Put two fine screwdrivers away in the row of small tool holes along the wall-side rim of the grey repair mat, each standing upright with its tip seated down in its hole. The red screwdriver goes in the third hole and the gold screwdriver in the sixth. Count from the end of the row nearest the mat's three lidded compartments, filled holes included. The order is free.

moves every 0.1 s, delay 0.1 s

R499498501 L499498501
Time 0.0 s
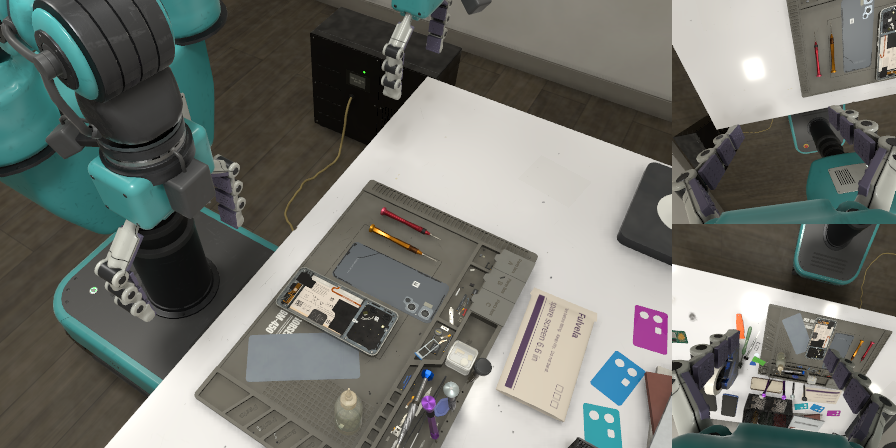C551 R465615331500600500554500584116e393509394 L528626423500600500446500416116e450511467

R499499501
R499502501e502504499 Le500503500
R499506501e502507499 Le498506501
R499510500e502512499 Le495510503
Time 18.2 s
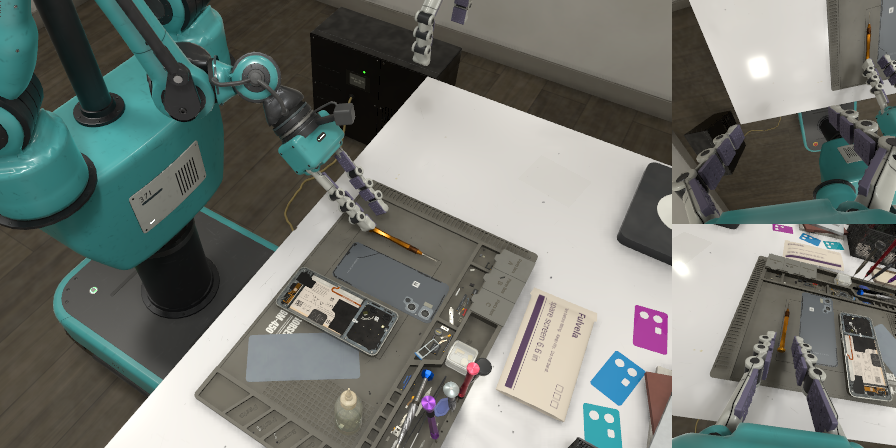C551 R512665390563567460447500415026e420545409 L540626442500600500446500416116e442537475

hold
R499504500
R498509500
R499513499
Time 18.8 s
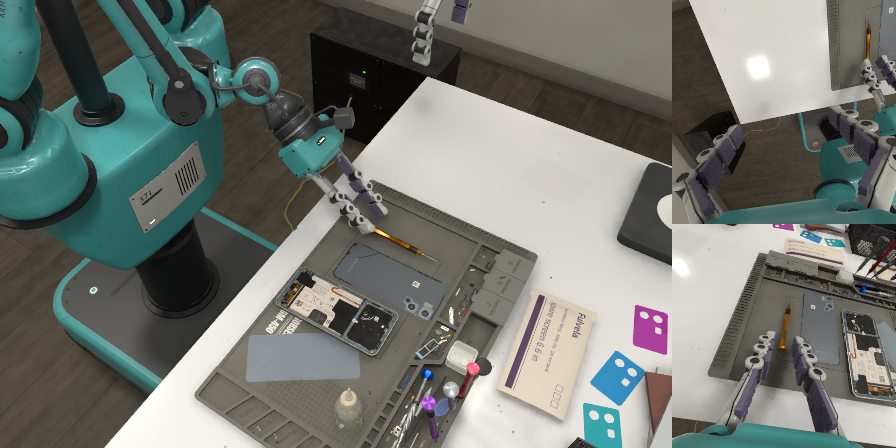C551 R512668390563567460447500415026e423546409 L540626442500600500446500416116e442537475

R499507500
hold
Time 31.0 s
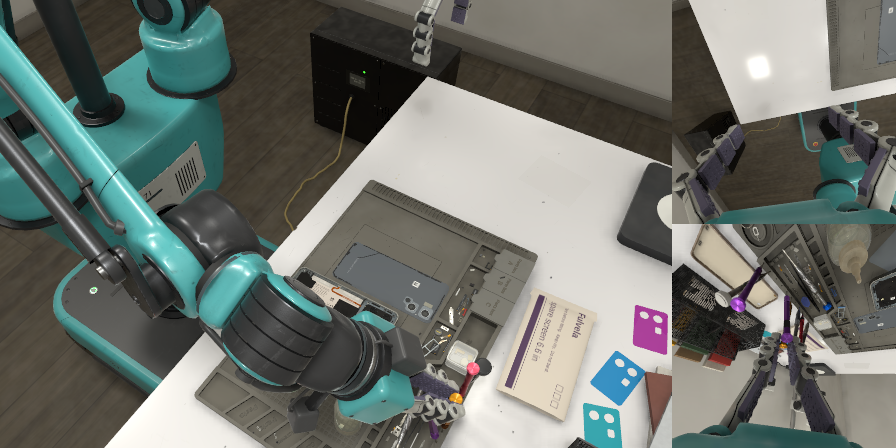C551 R529646309561578509483501599013e420553368 L540626442500600500446500416116e442537475

R499499501500500500504
hold
R499496500
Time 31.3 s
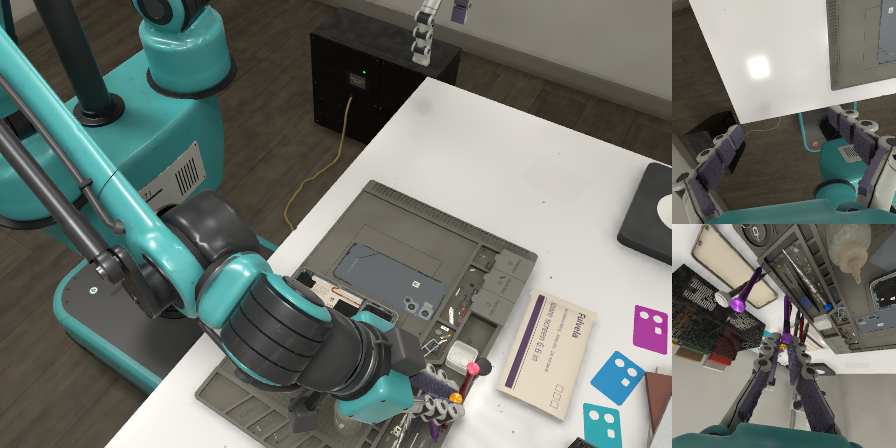C551 R529646309561578509483501599015e420553368 L540626442500600500446500416116e442537475

R498492500
R495484500
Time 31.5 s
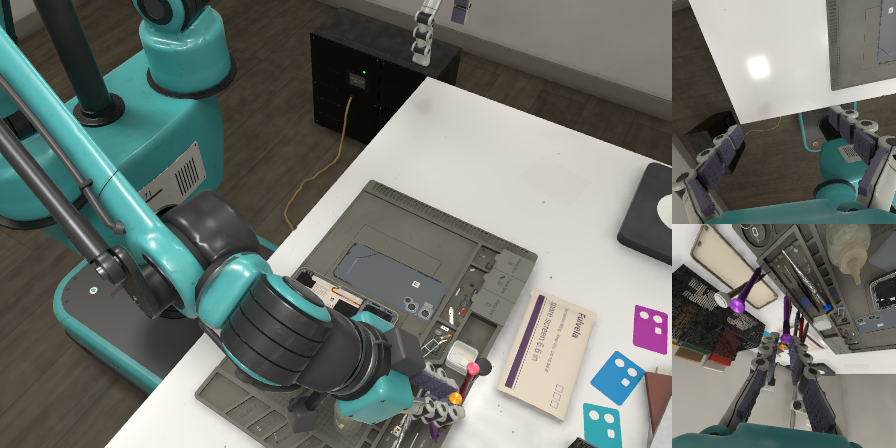C551 R529646309561578510483501599017e420553368 L540626441500600500446500416116e442537475

R492477500
R489467499
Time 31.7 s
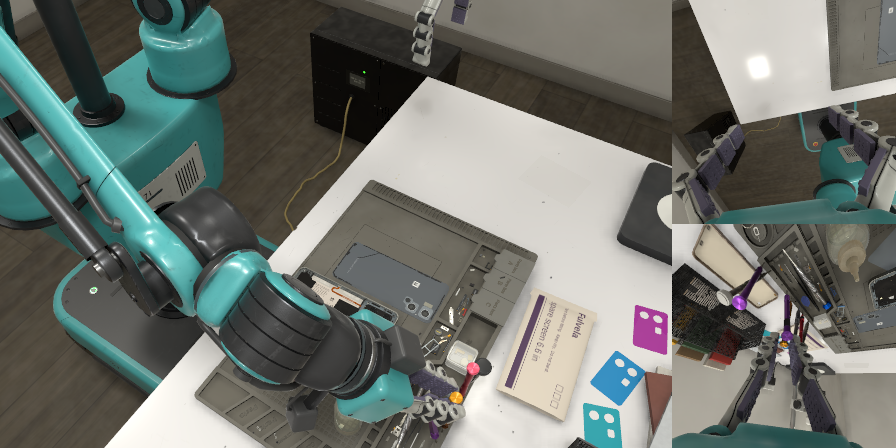C551 R529645309561578510483501599017e419552369 L540626441500600500446500416116e442537475

R487458499500500500540
R485450499500500500540
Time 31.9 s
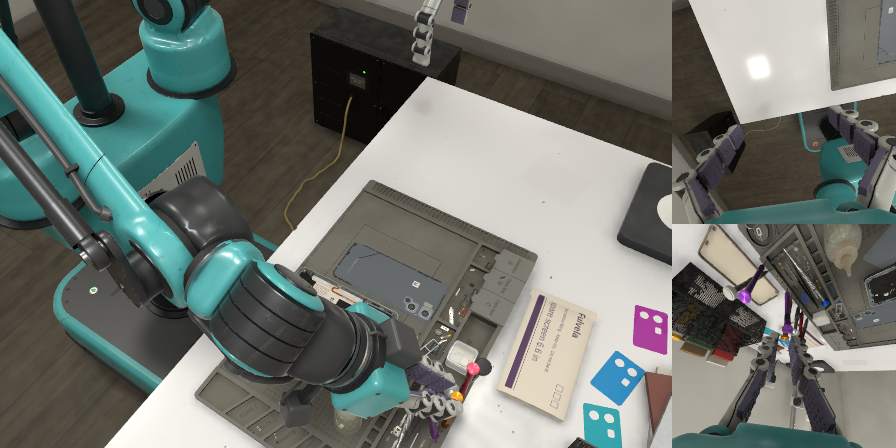C551 R527640309561578509483501599017e417551370 L540626442500600500446500416116e442537475

R484446499500500500540
R484447498500500500540
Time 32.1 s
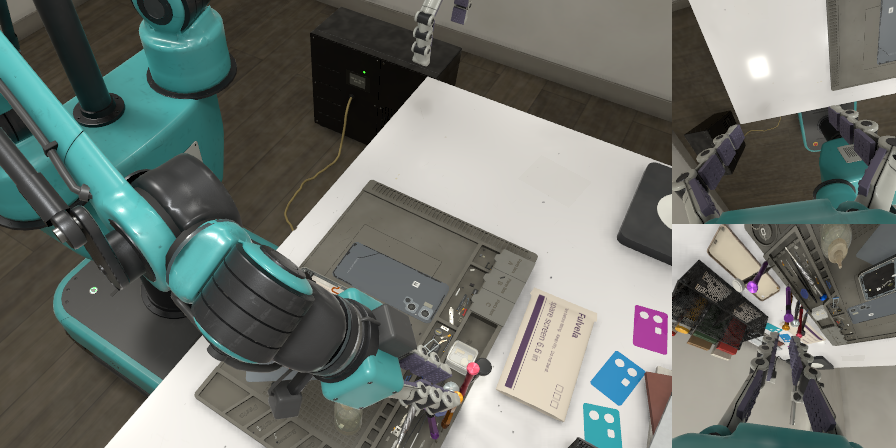C551 R525634309561579509483501599023e414548372 L540626441500600500446500416116e442537475

R485453498500500500540
R488463499500500500540
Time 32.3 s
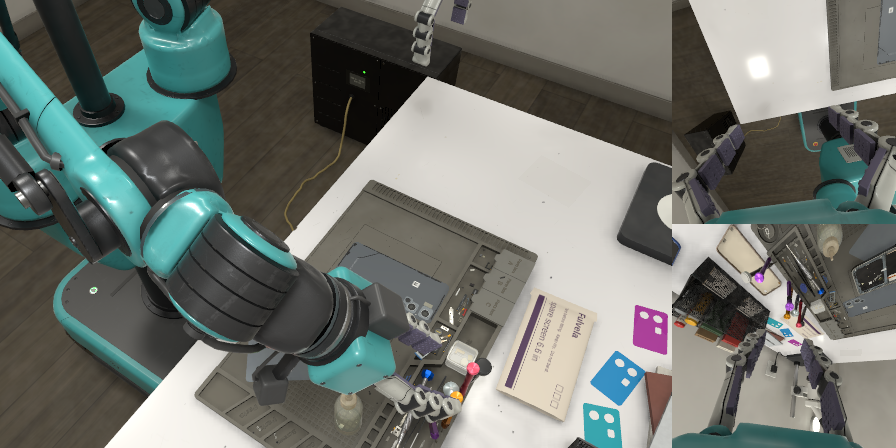C551 R523625308561579509483501599057e411546374 L540626442500600500446500416116e442537475

R492473500500500499540
R495483500500500499532
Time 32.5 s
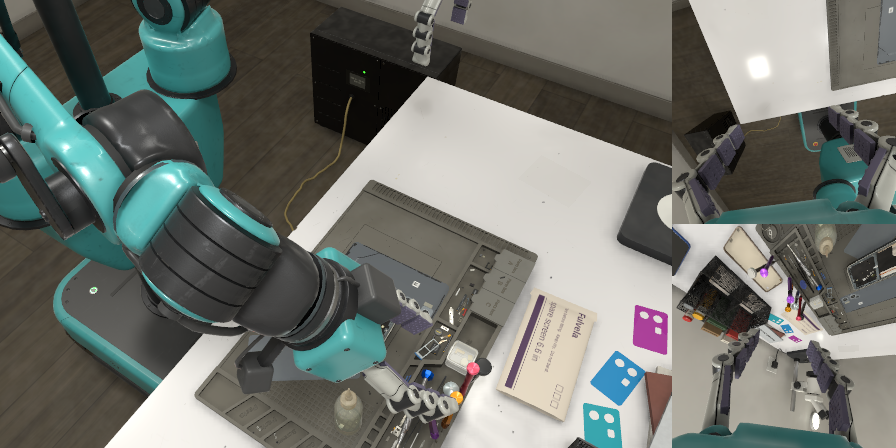C551 R521619308561579509483501599084e409545376 L540626442500600500446500416116e442537475

hold
hold
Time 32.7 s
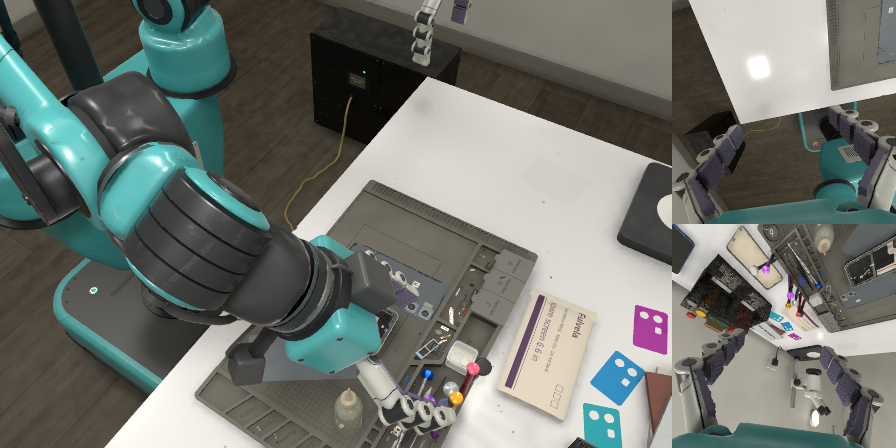C551 R520616308561579509483501599113e408544377 L540626442500600500446500416116e442537475

hold
hold
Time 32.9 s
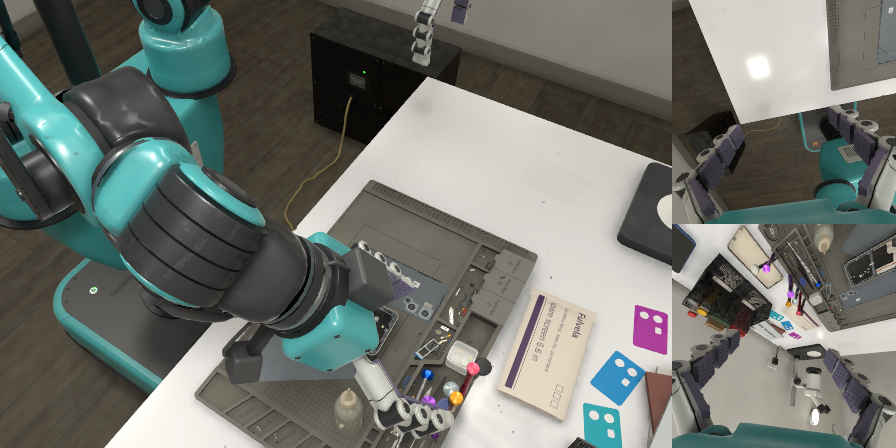C551 R520615308561578510483501599116e408544377 L540626441500600500446500416116e442537475

hold
hold
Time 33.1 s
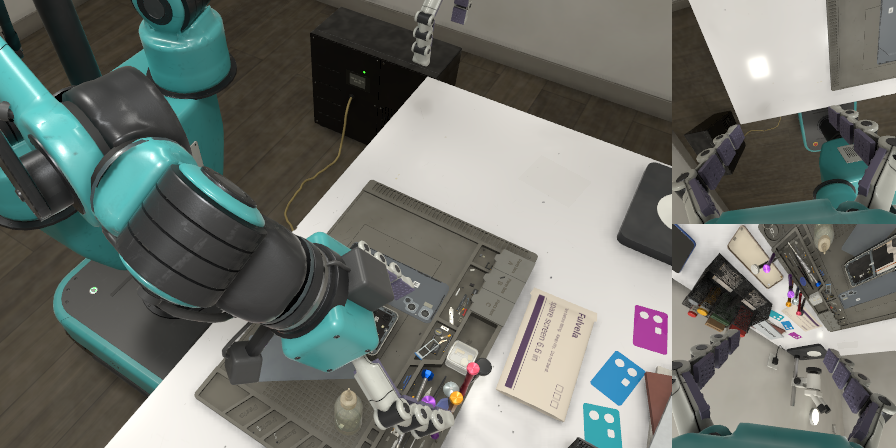C551 R520615308561578510483501599116e408544377 L540626441500600500446500416116e442537475

hold
hold
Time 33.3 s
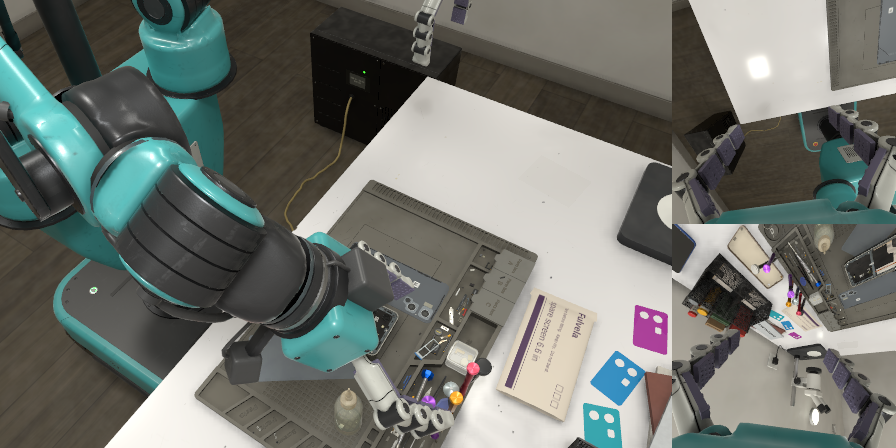C551 R520615308561578510483501599116e408544377 L540626441500600500446500416116e442537475

hold
hold
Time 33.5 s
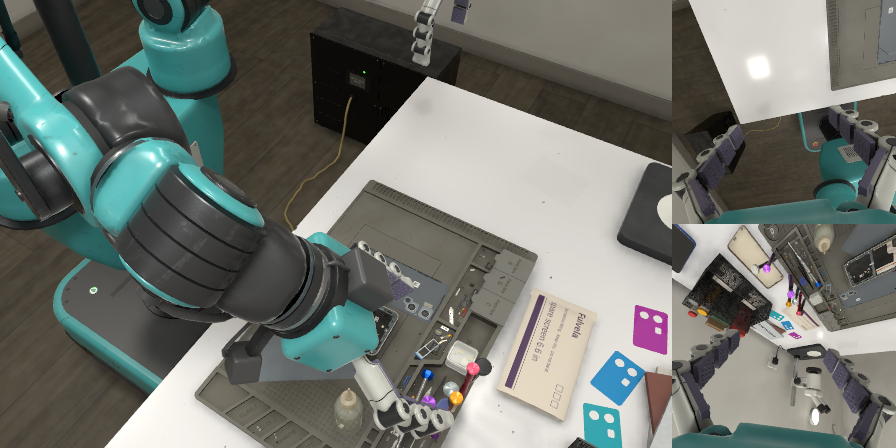C551 R520615308561578510483501599116e408544377 L540626441500600500446500416116e442537475

done
